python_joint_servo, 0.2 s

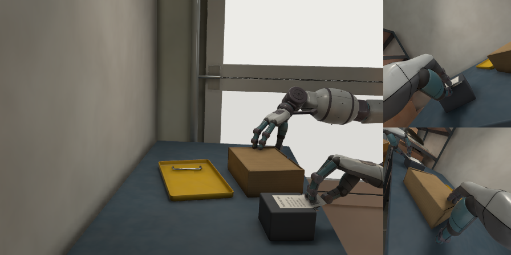R joints -8 38 14 114 82 -55 -50, 491 -356 78, 26 25 -93, 67 64 36, 111, tips 21 -8 153, 30 123 154, 6 124 154. L joints 22 48 -72 129 -57 -78 93, 468 122 89, 70 4 -71, -71 -5 -71, 4, tips 21 -43 154, 30 -67 155, 6 -67 155. Torso joints 554. Base. Camera 781 1004 455, 0 -98 -22, -100 0 2
right.servo_j([-0.147, 0.657, 0.248, 1.990, 1.423, -0.967, -0.872])
right.gripper.move(0.111)
right.move_thumb(0.021, -0.008, 0.153)
right.move_index(0.030, 0.123, 0.154)
right.move_middle(0.006, 0.124, 0.154)
left.servo_j([0.390, 0.841, -1.258, 2.248, -1.003, -1.357, 1.627])
left.gripper.move(0.004)
left.move_thumb(0.021, -0.043, 0.154)
left.move_index(0.030, -0.067, 0.155)
left.move_middle(0.006, -0.067, 0.155)
torso.move(0.554)
base.move(0.000, 0.000, 0.000)

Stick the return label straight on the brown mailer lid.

right.servo_j([-0.141, 0.666, 0.236, 1.985, 1.405, -0.976, -0.849])
right.gripper.move(0.096)
right.move_thumb(0.022, -0.007, 0.153)
right.move_middle(0.006, 0.115, 0.155)
left.servo_j([0.393, 0.839, -1.256, 2.247, -1.000, -1.357, 1.624])
left.gripper.move(0.000)
left.move_thumb(0.021, -0.049, 0.153)
left.move_index(0.030, -0.067, 0.154)
left.move_middle(0.006, -0.068, 0.154)
